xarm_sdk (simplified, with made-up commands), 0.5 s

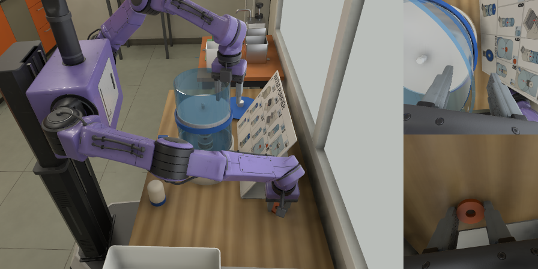R 645 -270 15, 3 17 -99, -99 13 0, 40. L 510 -64 319, 0 0 -100, 92 -39 0, 53. Base. Camera 394 -883 850, 2 77 -63, 100 -7 -5
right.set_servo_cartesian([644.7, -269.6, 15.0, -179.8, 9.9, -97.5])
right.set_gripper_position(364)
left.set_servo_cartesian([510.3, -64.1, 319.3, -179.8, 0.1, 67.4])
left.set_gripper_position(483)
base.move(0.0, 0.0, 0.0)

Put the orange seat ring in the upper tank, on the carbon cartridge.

right.set_servo_cartesian([641.6, -282.6, 102.5, -179.8, 9.9, -97.5])
right.set_gripper_position(275)
left.set_servo_cartesian([514.0, -56.8, 396.4, -179.8, 0.1, 67.4])
